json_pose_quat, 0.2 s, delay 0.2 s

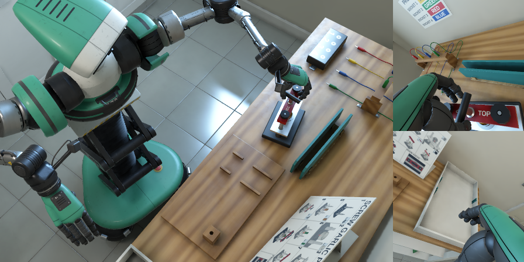R 457 -299 1168, 0 0 -100, 100 0 0, 96, tips 15 -12 123, 21 106 124, 4 106 125, -13 107 122, -28 104 102. L 516 469 1065, 0 0 -100, -59 -81 0, 40, tips 15 -20 124, 24 -75 126, 6 -74 125, -10 -40 66, -21 -39 60. Base. Camera 935 -289 2223, -39 32 -86, 65 76 -2
{"right": {"position": [0.457, -0.299, 1.168], "rotation": [0.000, -0.707, -0.707, 0.000], "gripper": 0.096, "thumb": [0.015, -0.012, 0.123], "index": [0.021, 0.106, 0.124], "middle": [0.004, 0.106, 0.125], "ring": [-0.013, 0.107, 0.122], "little": [-0.028, 0.104, 0.102]}, "left": {"position": [0.516, 0.469, 1.065], "rotation": [0.002, 0.951, -0.308, 0.001], "gripper": 0.040, "thumb": [0.015, -0.020, 0.124], "index": [0.024, -0.075, 0.126], "middle": [0.006, -0.074, 0.125], "ring": [-0.010, -0.040, 0.066], "little": [-0.021, -0.039, 0.060]}, "base": [0.000, 0.000, 0.000]}

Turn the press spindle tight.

{"left": {"position": [0.518, 0.469, 1.065], "rotation": [-0.001, 0.910, -0.415, 0.001], "little": [-0.021, -0.039, 0.059]}}
